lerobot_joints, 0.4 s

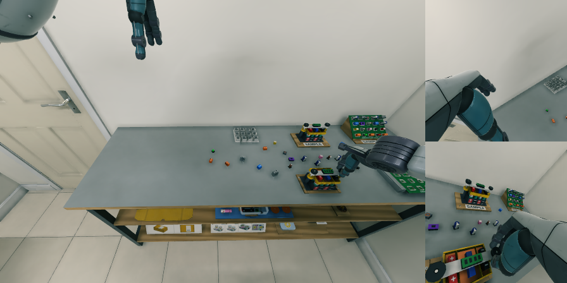R joints 59 91 -60 121 39 -66 90, 554 -562 109, 0 0 -100, 74 -68 1, 13, tips 17 41 152, 34 74 154, 8 75 154. L joints 110 42 -50 113 69 -111 57, 655 159 553, 0 0 -100, -100 0 0, 119, tips 21 14 152, 30 -130 154, 6 -130 154. Torso joints 497. Base. Camera 186 -2 648, 72 -1 -70, -2 -100 0
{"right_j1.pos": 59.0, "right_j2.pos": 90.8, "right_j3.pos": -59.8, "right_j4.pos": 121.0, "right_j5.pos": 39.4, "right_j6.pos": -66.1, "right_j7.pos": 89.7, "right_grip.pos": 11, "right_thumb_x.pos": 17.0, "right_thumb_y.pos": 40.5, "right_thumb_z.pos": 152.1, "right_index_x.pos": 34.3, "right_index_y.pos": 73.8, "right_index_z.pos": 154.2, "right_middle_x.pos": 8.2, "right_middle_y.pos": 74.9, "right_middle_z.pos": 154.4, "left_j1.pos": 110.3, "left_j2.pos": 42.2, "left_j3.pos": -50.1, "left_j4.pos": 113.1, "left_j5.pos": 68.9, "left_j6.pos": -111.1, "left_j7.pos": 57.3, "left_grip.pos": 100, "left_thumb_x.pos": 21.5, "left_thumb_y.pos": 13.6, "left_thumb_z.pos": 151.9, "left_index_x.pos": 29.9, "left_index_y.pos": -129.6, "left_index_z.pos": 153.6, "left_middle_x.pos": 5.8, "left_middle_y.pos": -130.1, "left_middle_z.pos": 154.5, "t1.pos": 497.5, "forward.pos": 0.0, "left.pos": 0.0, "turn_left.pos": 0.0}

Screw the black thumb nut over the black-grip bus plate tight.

{"right_j1.pos": 59.2, "right_j2.pos": 90.4, "right_j3.pos": -59.5, "right_j4.pos": 120.9, "right_j5.pos": 39.9, "right_j6.pos": -67.3, "right_j7.pos": 89.7, "right_grip.pos": 13, "right_thumb_x.pos": 17.0, "right_thumb_y.pos": 39.5, "right_thumb_z.pos": 152.1, "right_index_x.pos": 34.3, "right_index_y.pos": 74.8, "right_index_z.pos": 154.2, "right_middle_x.pos": 8.2, "right_middle_y.pos": 76.8, "right_middle_z.pos": 154.6, "left_j1.pos": 110.3, "left_j2.pos": 42.3, "left_j3.pos": -50.1, "left_j4.pos": 113.1, "left_j5.pos": 68.9, "left_j6.pos": -111.1, "left_j7.pos": 57.2, "left_grip.pos": 100, "left_thumb_x.pos": 21.5, "left_thumb_y.pos": 13.6, "left_thumb_z.pos": 151.9, "left_index_x.pos": 29.9, "left_index_y.pos": -129.6, "left_index_z.pos": 153.6, "left_middle_x.pos": 5.8, "left_middle_y.pos": -130.1, "left_middle_z.pos": 154.5, "t1.pos": 497.6, "forward.pos": 0.0, "left.pos": 0.0, "turn_left.pos": 0.0}
